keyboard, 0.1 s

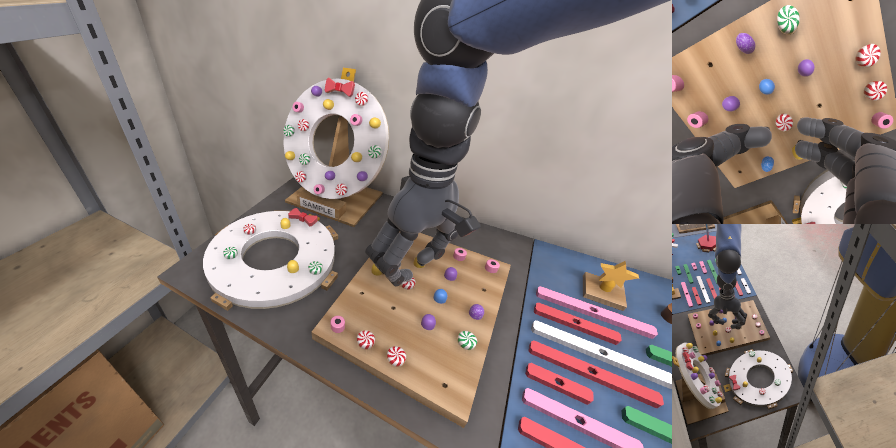R 126 398 380, -1 100 1, -87 0 -50, 28, tips 0 -26 158, 15 24 160, -15 25 160. Base. Camera 1263, 0 62 78, 100 1 0

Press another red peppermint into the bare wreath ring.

> f4
